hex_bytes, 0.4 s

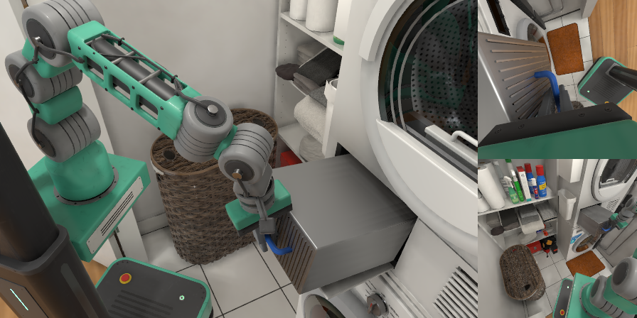R 44 629 460, 16 98 8, -89 18 -41, 11. Camera 1618, -2 66 75, 100 2 0

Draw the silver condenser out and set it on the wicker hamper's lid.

7F7AFE65D7F78017F9FFF
